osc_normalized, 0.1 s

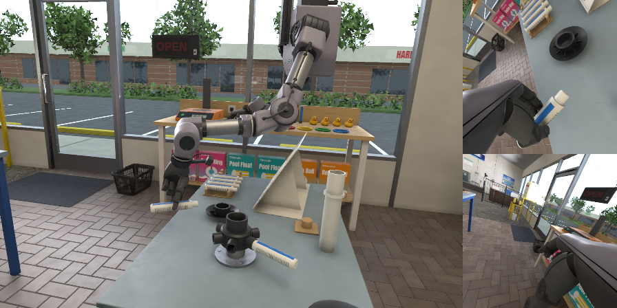R 322 -526 213, 38 0 -93, 65 -71 27, 96, tips 15 -12 123, 26 105 124, 5 106 125, -16 106 122, -40 102 103. L 474 508 111, 16 43 -89, -21 90 39, 20, tips 15 -29 124, 22 -64 125, 5 -65 125, -12 -43 56, -28 -40 51. Base. Camera 295 1349 497, 1 -97 -25, -100 -2 4

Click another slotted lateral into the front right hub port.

[0.000, 0.000, 0.000, 0.000, 0.000, 0.000, -1.00, 0.000, 0.000, 0.000, 0.000, 0.000, 0.000, 0.000, 0.000, 0.000, 0.000, 0.000, 0.000, 0.000, 0.000, 0.000, 0.000, 0.000, 0.000, 0.000, 0.000, 0.000, 0.89, 0.000, 0.000, 0.000, 0.000, 0.000, 0.000, 0.000, 0.000, 0.000, 0.000, 0.000, 0.000, 0.000, 0.000, 0.000, 0.099, 0.016, 0.064]
